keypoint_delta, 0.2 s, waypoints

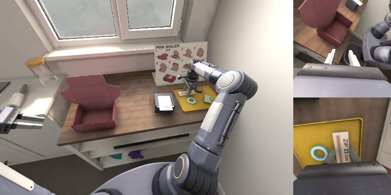R 295 578 590, 0 100 0, -16 0 99, 44. L -472 437 253, 70 67 23, 51 -25 -82, 42. Base. Head -18 47. Camera 1356, 0 73 68, 100 0 0

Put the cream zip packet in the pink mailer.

R500497499499500506501499497 L500500500499501501498501500 B500499500 E501500
